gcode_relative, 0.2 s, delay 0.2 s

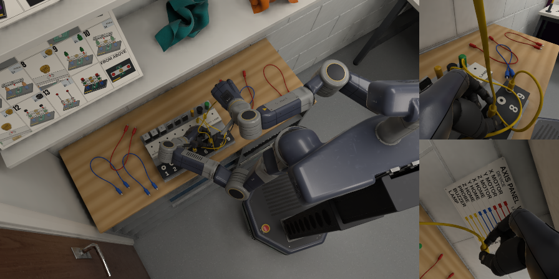R 367 331 388, 44 -25 -86, 84 46 29, 2, tips 16 35 124, 17 58 126, 6 45 63, -10 43 56, -22 42 51. L 329 393 64, -27 -61 -75, -92 40 0, 10, tips 14 -28 124, 15 -64 125, 6 -43 73, -10 -40 66, -22 -40 59. Base. Camera -116 538 1444, 31 -10 -95, -30 -96 1

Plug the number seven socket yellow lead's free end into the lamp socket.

T1 G91 G1 X0.0 Y0.0 Z0.0 A0.0 B0.0 C0.0 S0.4
T2 G91 G1 X0.5 Y-0.1 Z3.5 A0.0 B0.0 C0.0 S8.6
T2 M100 (thumb) 1.1 -1.1 0.2
